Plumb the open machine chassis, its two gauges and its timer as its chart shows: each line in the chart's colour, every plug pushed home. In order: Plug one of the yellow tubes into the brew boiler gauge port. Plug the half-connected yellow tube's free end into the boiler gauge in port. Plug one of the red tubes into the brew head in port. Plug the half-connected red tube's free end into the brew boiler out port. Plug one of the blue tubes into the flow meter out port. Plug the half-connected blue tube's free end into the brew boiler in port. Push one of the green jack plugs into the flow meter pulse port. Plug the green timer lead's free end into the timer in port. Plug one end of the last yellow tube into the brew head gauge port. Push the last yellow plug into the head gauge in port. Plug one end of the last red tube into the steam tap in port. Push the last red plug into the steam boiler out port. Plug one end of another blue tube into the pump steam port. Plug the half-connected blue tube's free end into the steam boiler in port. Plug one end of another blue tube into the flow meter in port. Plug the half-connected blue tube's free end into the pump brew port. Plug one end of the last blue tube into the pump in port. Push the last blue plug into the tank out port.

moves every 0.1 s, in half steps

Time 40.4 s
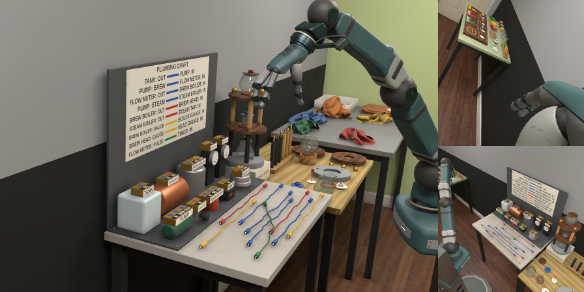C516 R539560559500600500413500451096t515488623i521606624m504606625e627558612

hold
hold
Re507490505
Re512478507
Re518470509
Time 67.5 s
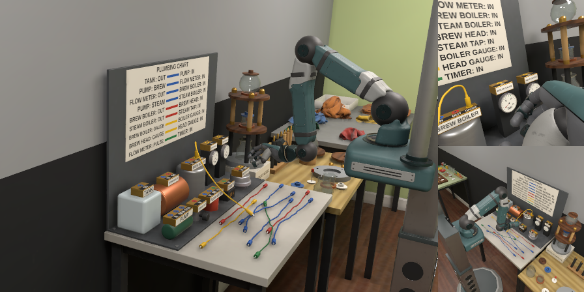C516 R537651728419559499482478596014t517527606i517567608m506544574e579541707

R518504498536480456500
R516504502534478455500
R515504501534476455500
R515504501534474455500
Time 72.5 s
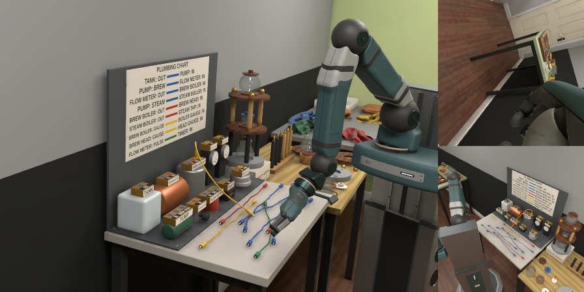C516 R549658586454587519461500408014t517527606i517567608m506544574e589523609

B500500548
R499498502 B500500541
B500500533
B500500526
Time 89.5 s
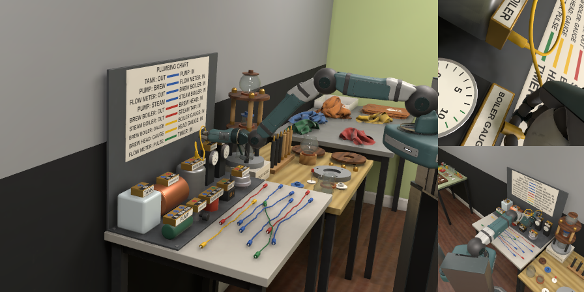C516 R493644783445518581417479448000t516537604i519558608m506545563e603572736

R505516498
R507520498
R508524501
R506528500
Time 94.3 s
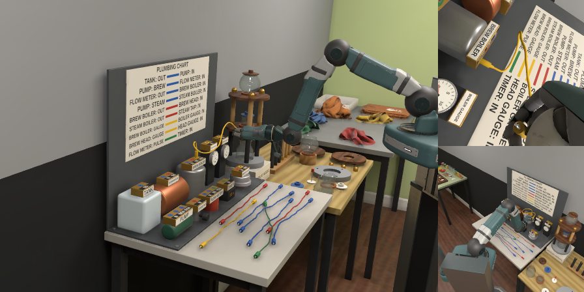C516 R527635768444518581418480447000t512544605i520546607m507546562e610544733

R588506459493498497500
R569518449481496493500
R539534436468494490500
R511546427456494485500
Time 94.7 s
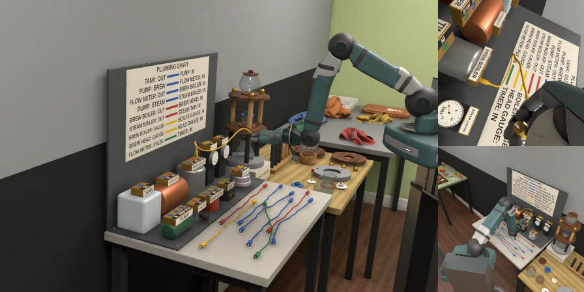C516 R541639757442531576418476447000t512544605i520546607m507546562e612539729

R490550426451494481500
R479550426450496481500
R475552426450500479500
R473554425451502477500
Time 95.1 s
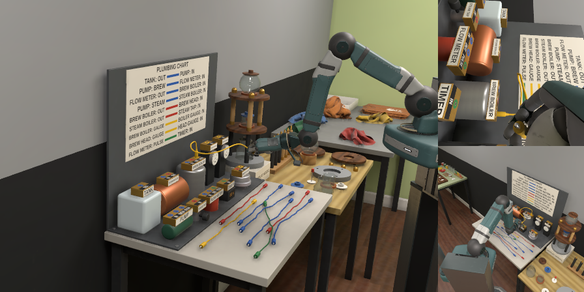C516 R538651742447562558416470455000t512544605i520546607m507546562e610538723

R471554425454504476500
R472554423456506475500
R470554422457508473500
R470556422459510474500
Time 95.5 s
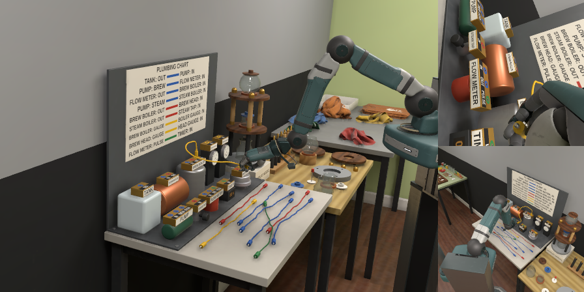C516 R533663726462585536409473468000t512544605i520546607m507546562e608541716

R470556422461514472500
R474554424464516471500
R474552428466516472500
R477546438473516477500
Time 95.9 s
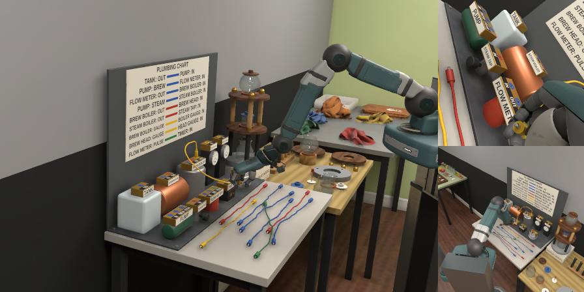C516 R527675710484598514402486484000t512544605i520546607m507546562e604549710

R481540450480514480500
R485532462485510484500
R490530470489508489500
R493530478492506493500
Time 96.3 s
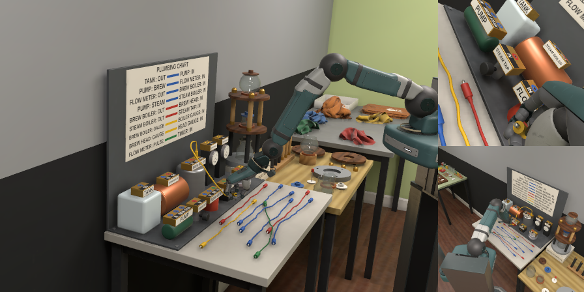C516 R525683701496600503400497494000t512545605i520546607m507546562e601556706

R493530485494504493500
R496534488495504496500
R497534492
R500532496
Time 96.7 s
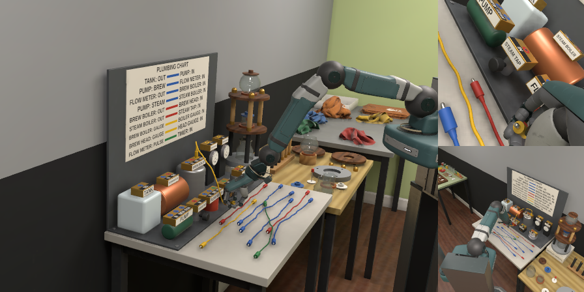C516 R524690699499600500400499497000t512545605i520546607m507546562e600563705

R501528498500500500500
R500520500
hold
R500500500500500500500
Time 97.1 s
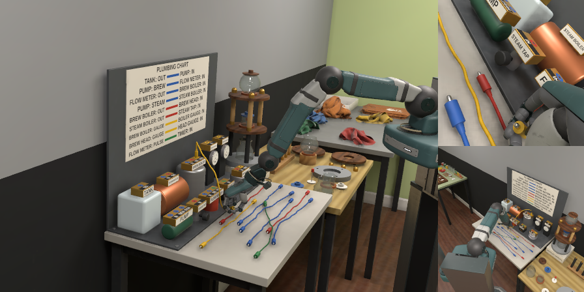C516 R524694699500600500400500497000t512545605i520546607m507546562e599566705

hold
hold
Rt508516492i503486490m500499501
Rt506509501i500498506m500495510
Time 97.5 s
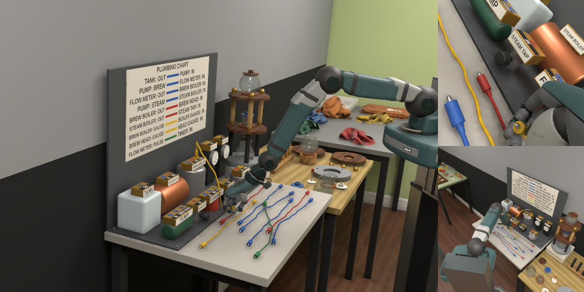C516 R524694699500600500400500497000t512545606i520546607m507546562e599566705

Rt503486517i497525519m498504539
Rt505457518i499546518m497539559
Rt503447510i500548508m496563549
Rt499462502i502535500m496555528
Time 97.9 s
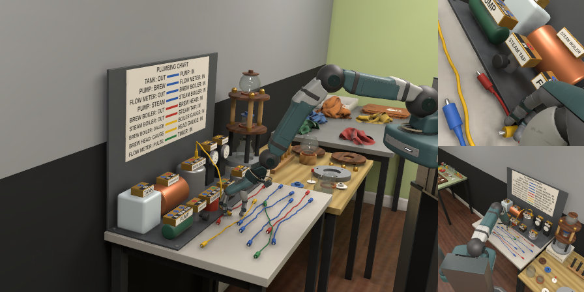C516 R524692699499600500400499497048t515509626i519581628m503563616e599565705

Rt500481498i503523497m500539510
Rt500492498i501525494m501538505
Rt501496499i500526493m502542503
R482520495i499528491m502545501
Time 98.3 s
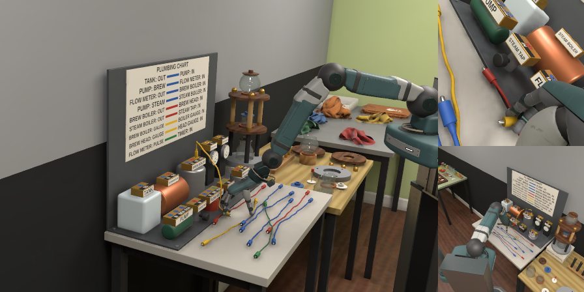C516 R526691699498600501400498496078t515489623i523591628m504573622e599564705

Ri499529490m502548500
R476514495i498529488m502549497
R472500494i498530487m503551495
R474482494i494525487m504544491
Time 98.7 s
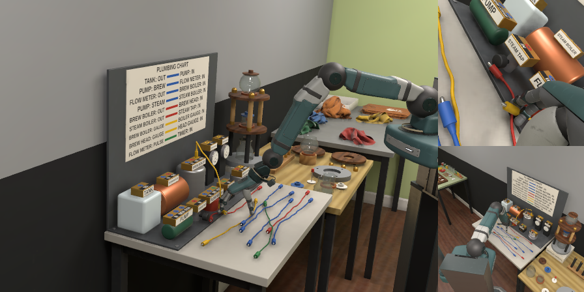C516 R526691699498600500400498496096t515488623i523615620m505588626e599563705

R484462496i497503498m502544490
R499450497i498492505m500528487
R496452499i500489506m500523488
R492470503i500492504m498519489
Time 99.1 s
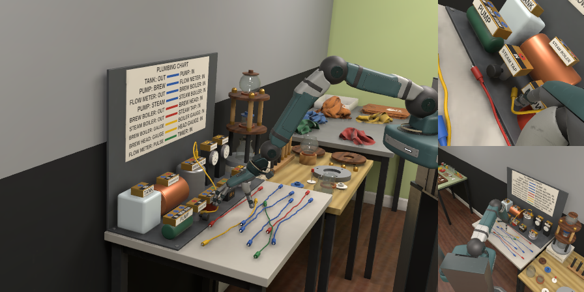C516 R525684698500600500400500496096t515488623i521614621m510625621e601557705

R488484504i501492503m496513492
Rm494510494
R490486505m493508495
Rm493505496
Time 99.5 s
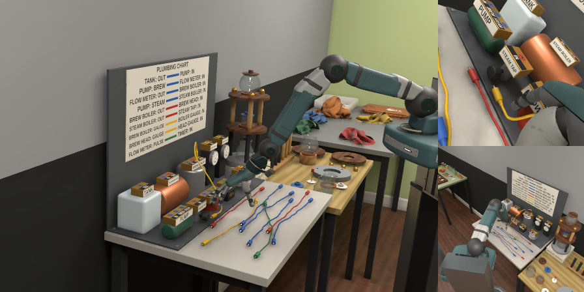C516 R525683698502600500400502496096t515488623i521606624m509623621e601556704

Ri500499501m494503498
Rm494501499
Rm498489504
Ri498499500m498476504
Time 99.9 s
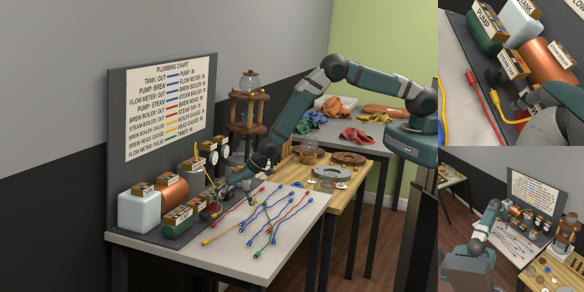C516 R524682698500600501400500496096t515488623i521605624m507617623e601556704

Ri496500500m498453495
Ri495501499m500440470
R501500498i496502499m501451455
Rm503476463
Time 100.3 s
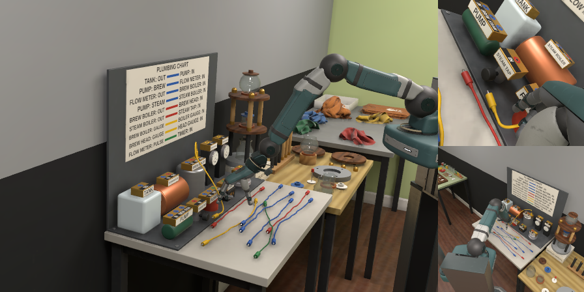C516 R524681699500600500400500497075t515488623i516605624m505550597e601556705

R500500500
Rm500498493
Rm500499494
R503498503t500513501i500491501
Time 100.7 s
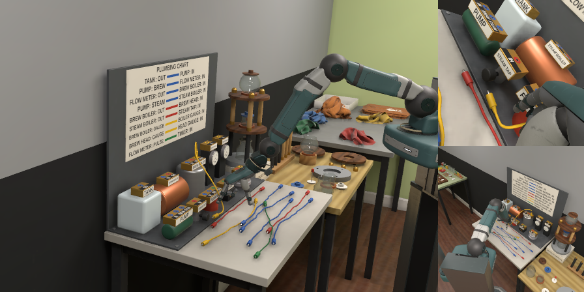C516 R524681698500600500400500497071t515488623i515605624m506543577e601556705

R511490511500502500500t500516500i500489501
R524478520499504502500t500514498i500487500
R539466532500506506500t500510492i500487490
R549456545500508506500t500512485i500486484
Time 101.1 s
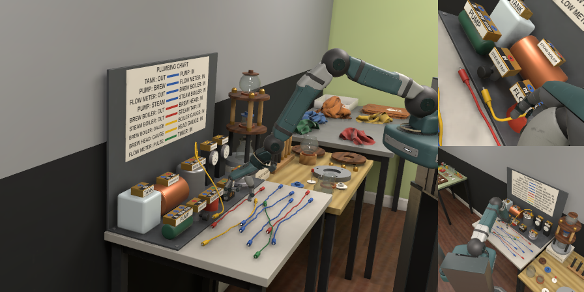C516 R528677702498600500400498499044t516506621i515588623m506543574e603550707

R558450556502510507500t500510485i500489484
R564450561501512509500t501511490i501490492
R572452564501514509500t501510496i501490498
R574456565501514509500t501506499i501495500
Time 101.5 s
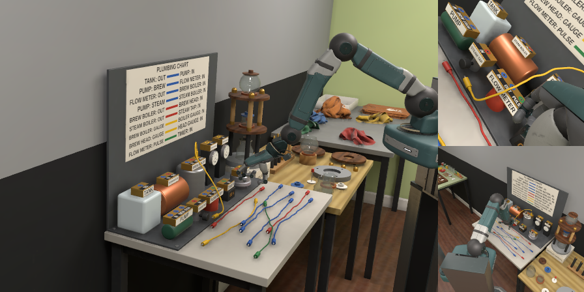C516 R541667714491600500401491507023t516520607i516573608m506543574e610537713

R573460566501514509500i501494499
R574466569501516509500
R575472572501518509500i500497500
R577480572503518510500t500503499
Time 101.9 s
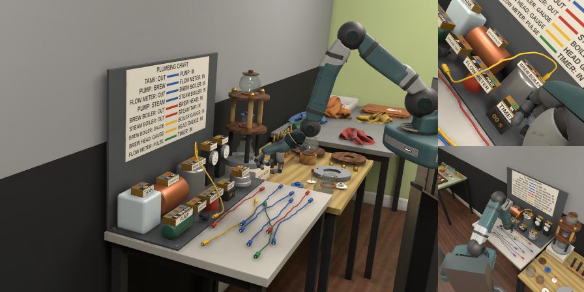C516 R556660727484599503403484519017t517523607i517567607m506543574e617528720

R579486573503520510500
R578492570503520510500i501497499
R573498566503520508500t500501500i500500499
R565504559503518508500i500501500
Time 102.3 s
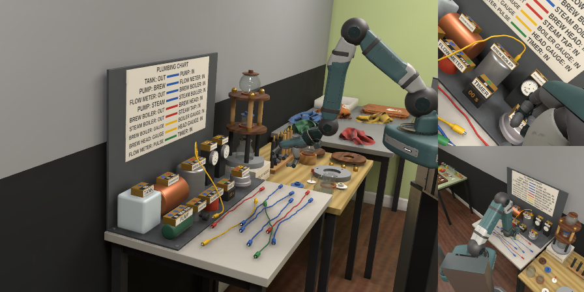C516 R572657741478597507408477532013t517526606i518566607m506543574e622525728

R554506550504516506500
R543506540502512505500
R530504528501510503500
R519504518502506501500
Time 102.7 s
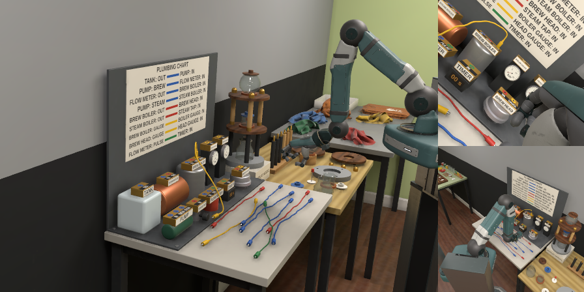C516 R581658749475596511412473540014t517526606i517567608m506543574e622527735

hold
hold
hold
R500500500500500500500 B500500501
B500500509
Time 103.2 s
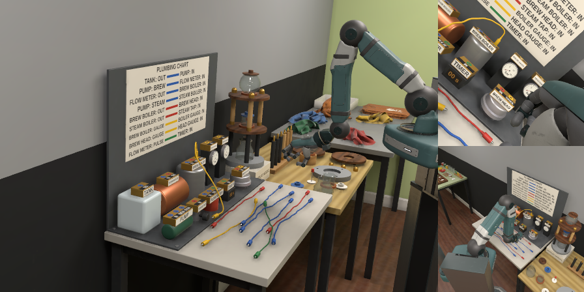C516 R582659750475596512413472540014t517526606i517567608m506543574e622528736

B500500521
B500500535
R499498497 B500500547
B500500558
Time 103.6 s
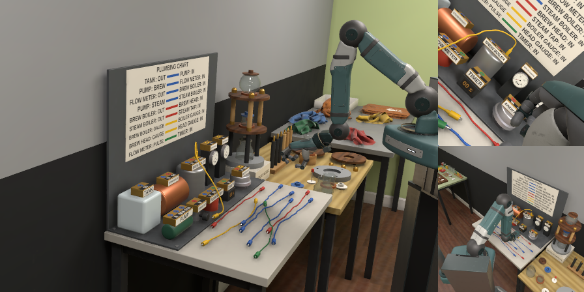C516 R579658740474596509410472533014t517526606i517567608m506543574e621527729

R501500498 B500500566
B500500573
B500500578
B500500580
